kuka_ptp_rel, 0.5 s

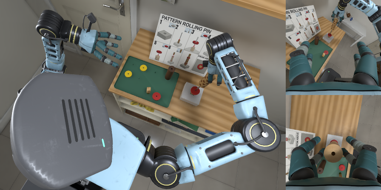R joints 111 50 -105 92 81 -102 -153, 530 -344 295, 9 -41 -91, -98 -19 -1, 61, tips 19 -39 131, 19 39 131, -19 27 133, -19 -27 134. L joints 37 32 0 139 -89 92 -67, 373 85 429, 30 -84 -44, -80 -47 36, 112, tips 19 66 131, 19 -66 131, -19 -66 131, -19 66 131. Torso joints 812. Base. Camera 98 -128 894, 31 9 -95, 41 -91 4

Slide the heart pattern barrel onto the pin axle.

R: PTP_REL {A1 -5.02, A2 0.18, A3 -3.73, A4 1.34, A5 -3.08, A6 6.85, A7 3.55}
R: GRIP(61.1)
